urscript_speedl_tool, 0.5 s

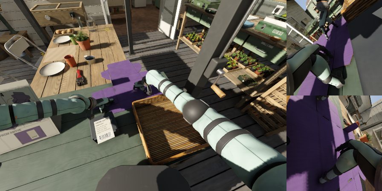R -26 568 501, 6 99 16, -93 -1 37, 58, tips 13 -10 103, 13 85 105, 5 36 63. L -211 575 368, 17 98 8, -65 17 -74, 28, tips 13 -11 91, 13 -67 91, 5 -36 62. Base. Head 0 45. Camera 580, 0 78 63, 100 0 0

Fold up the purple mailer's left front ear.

speedl(in_tool([0.002, 0.000, 0.007, 0.00, 0.00, 0.00]), a=5) # right
rq_move(60) # right
set_thumb([0.001, -0.001, 0.000]) # right
set_index([0.002, 0.006, -0.002]) # right
set_middle([0.000, 0.000, 0.000]) # right
speedl(in_tool([0.013, -0.026, 0.011, 0.00, 0.00, 0.00]), a=5) # left
rq_move(165) # left
set_thumb([0.000, 0.000, 0.000]) # left
set_index([0.000, 0.000, 0.000]) # left
set_middle([0.000, 0.000, 0.000]) # left
set_base([0.000, 0.000, 0.000])
set_head([0.00, 0.00])
